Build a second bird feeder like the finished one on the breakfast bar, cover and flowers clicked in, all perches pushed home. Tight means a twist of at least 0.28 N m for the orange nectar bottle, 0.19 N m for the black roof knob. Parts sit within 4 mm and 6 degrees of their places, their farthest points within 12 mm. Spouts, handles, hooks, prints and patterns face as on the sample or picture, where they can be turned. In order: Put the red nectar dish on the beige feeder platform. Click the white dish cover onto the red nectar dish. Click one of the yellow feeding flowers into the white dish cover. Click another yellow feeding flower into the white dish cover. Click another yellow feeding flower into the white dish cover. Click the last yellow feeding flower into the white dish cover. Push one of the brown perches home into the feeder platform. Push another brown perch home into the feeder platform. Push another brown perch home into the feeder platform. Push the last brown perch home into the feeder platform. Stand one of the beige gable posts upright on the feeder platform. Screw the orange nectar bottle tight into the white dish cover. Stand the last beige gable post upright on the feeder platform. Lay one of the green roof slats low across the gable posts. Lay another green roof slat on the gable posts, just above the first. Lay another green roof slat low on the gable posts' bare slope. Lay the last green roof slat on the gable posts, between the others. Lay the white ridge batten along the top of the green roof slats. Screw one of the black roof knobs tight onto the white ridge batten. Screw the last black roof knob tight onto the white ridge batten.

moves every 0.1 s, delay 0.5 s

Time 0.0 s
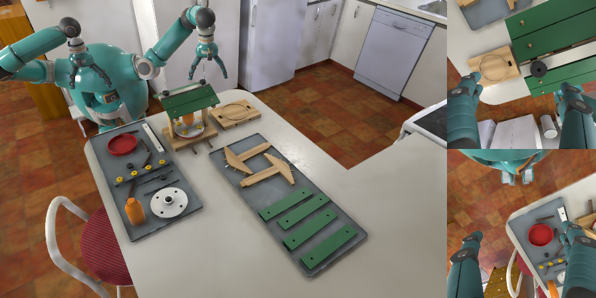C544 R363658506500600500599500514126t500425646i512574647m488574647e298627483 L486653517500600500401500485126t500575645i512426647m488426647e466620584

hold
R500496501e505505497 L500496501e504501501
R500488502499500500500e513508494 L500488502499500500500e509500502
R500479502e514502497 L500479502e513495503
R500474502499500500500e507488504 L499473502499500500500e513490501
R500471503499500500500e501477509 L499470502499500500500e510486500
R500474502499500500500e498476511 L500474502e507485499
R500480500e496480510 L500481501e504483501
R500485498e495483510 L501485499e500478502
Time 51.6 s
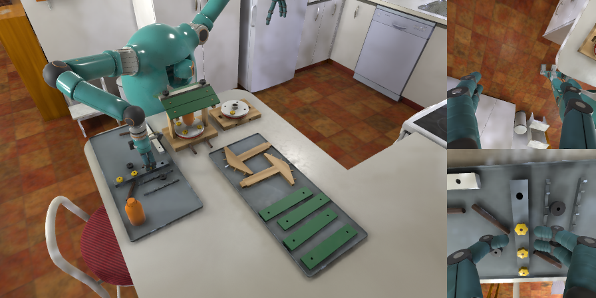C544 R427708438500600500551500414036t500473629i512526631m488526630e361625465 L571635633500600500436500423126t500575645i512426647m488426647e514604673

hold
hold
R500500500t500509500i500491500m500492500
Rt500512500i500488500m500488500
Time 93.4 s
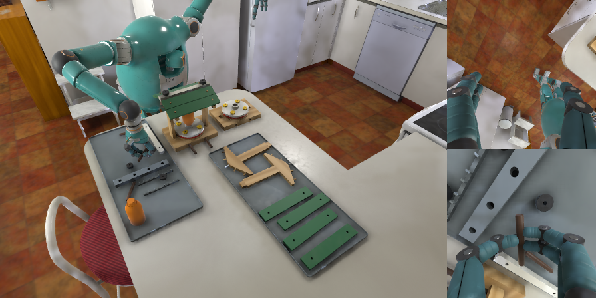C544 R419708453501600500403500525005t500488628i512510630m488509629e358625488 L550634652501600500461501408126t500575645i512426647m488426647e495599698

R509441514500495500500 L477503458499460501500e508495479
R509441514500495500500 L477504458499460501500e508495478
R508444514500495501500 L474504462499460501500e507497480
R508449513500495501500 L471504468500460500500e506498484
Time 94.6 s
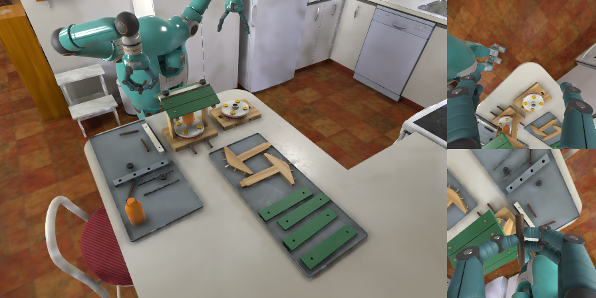C544 R428642470500600501400500503005t500488628i512510630m488509629e362608494 L513641607500600501597500478126t500575645i512426647m488426647e498591679

B501500501
B503501508
B507503520
Ri500486491 B512506535
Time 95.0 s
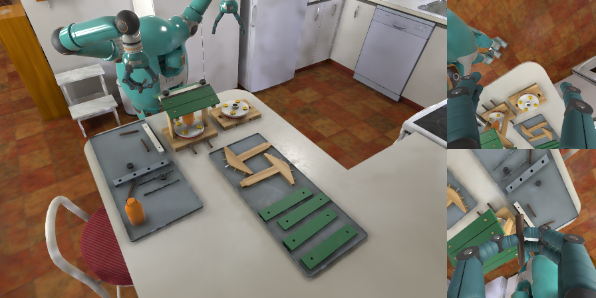C544 R428642470500600500400500502005t500488628i512510630m488509629e362608494 L509641605500600500600500491126t500575645i512426647m488426647e499592679

R503500500 B517509549
B521511560
B524513568
B525513572
B525513573
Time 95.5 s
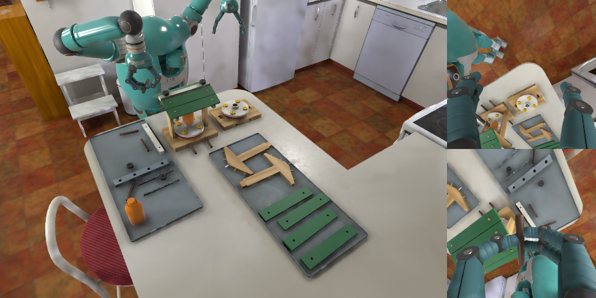C544 R433642470500600500400500500005t500488628i512510630m488509629e367608492 L509641608500600500600500494126t500575645i512426647m488426647e498592681

B524513571
B522513566
B520511559
B517508548
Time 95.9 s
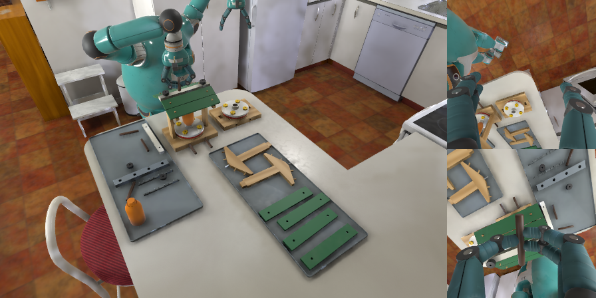C544 R467642474500600501401500483005t500488628i512510629m488509629e398608485 L519641623500600500599500511126t500575645i512426647m488426647e495592693

L499500500 B512506535
B507503520
hold
hold
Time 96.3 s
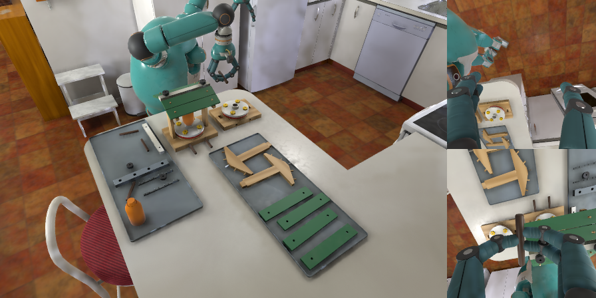C544 R507642488499600500407500463005t500488628i512510629m488509629e437608484 L526641644500600500595500532126t500575645i512426647m488426647e488592708

hold
hold
hold
hold
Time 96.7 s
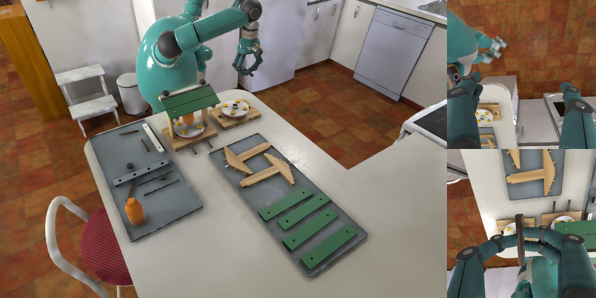C544 R527642498499600500412500452005t500488628i512510629m488509629e457608486 L529641656500600500591500542126t500575645i512426647m488426647e483592715

hold
hold
hold
Re499494503
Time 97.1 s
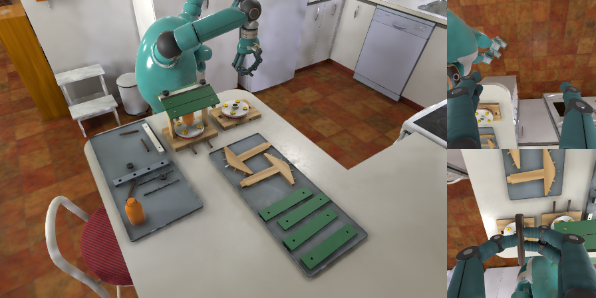C544 R526642498500600500412500453005t500488628i512510629m488509629e457608486 L528641655500600500591500542126t500575645i512426647m488426647e483592714

Re496490505
Re495490505
Re496489506
Re496489506
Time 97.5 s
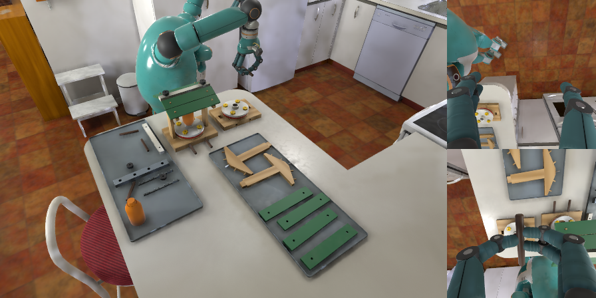C544 R526642498500600500412500452005t500488628i512510629m488509629e457608486 L528641655500600500591500542126t500575645i512426647m488426647e483592715

R500500500e496488507
Re496488507
hold
hold
